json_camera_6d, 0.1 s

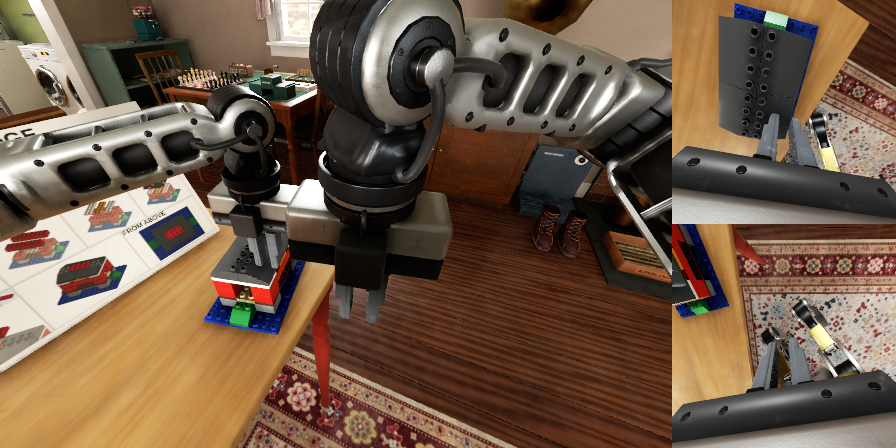R 23 79 270, 0 79 61, 98 12 -15, 15. L -105 52 427, -1 79 61, 98 13 -15, 15. Base. Camera 409, 0 -79 -62
{"right": {"position": [0.023, 0.079, 0.270], "rotation": [0.197, -0.598, 0.777, 0.980, 0.123, -0.153], "gripper": 0.015}, "left": {"position": [-0.105, 0.052, 0.427], "rotation": [0.196, -0.599, 0.776, 0.981, 0.129, -0.148], "gripper": 0.015}, "base": [0.000, 0.000, 0.000]}

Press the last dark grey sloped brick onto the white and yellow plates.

{"right": {"position": [0.023, 0.078, 0.269], "rotation": [0.197, -0.597, 0.778, 0.980, 0.123, -0.154], "gripper": 0.015}, "left": {"position": [-0.105, 0.052, 0.428], "rotation": [0.198, -0.599, 0.776, 0.980, 0.119, -0.157], "gripper": 0.015}, "base": [0.000, 0.000, 0.000]}
